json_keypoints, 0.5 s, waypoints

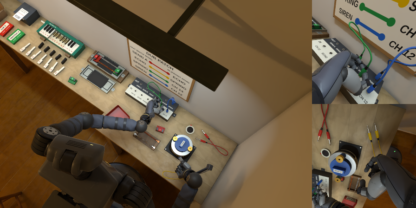R 357 -303 172, 47 78 -42, -17 -38 -91, 12, tips 17 27 106, 17 66 108, 7 43 74, -10 40 66, -21 40 59. L 614 -54 87, 69 -53 -49, -62 -78 -3, 1, tips 19 -35 106, 20 -56 107, 7 -45 63, -10 -43 56, -22 -42 51. Base. Camera 53 -301 1647, 32 17 -93, 51 -86 2
{"right": {"points": [300.4, -396.8, 221.8, 359.3, -297.1, 186.6, 353.9, -309.4, 157.3], "thumb": [17.3, 27.4, 106.3], "index": [17.3, 66.2, 107.6], "middle": [6.7, 43.3, 74.1], "ring": [-9.6, 39.8, 66.2], "little": [-21.1, 39.6, 59.2]}, "left": {"points": [531.6, 10.2, 145.7, 608.0, -61.7, 86.6, 620.8, -45.7, 87.2], "thumb": [19.4, -34.9, 105.9], "index": [19.6, -56.1, 106.9], "middle": [6.6, -44.8, 63.1], "ring": [-10.0, -43.0, 55.6], "little": [-22.0, -41.8, 51.1]}, "base": [0.0, 0.0, 0.000]}

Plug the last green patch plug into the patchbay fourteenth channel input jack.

{"right": {"points": [301.4, -396.7, 221.5, 360.2, -296.8, 186.4, 354.8, -309.4, 156.8], "thumb": [16.7, 27.3, 106.1], "index": [17.0, 66.1, 107.5], "middle": [6.7, 43.3, 74.2], "ring": [-9.6, 39.8, 66.0], "little": [-20.9, 39.6, 59.1]}, "left": {"points": [531.3, 10.9, 148.0, 607.6, -60.7, 88.3, 620.0, -45.1, 88.9], "thumb": [19.7, -49.7, 98.3], "index": [22.1, -40.8, 97.5], "middle": [6.6, -44.9, 63.1], "ring": [-10.1, -43.2, 55.2], "little": [-21.6, -41.8, 51.3]}}
